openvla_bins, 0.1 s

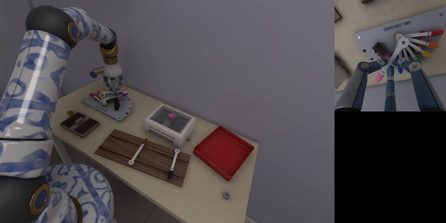R -262 -105 832, -8 76 64, -27 -64 72, 11, tips 0 -14 148, 11 7 146, -11 7 147. Base. Camera 1323, 9 -77 -64

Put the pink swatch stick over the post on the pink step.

128 129 129 128 128 128 0 128 128 128 128 128 128 128 128 128 128 128 128
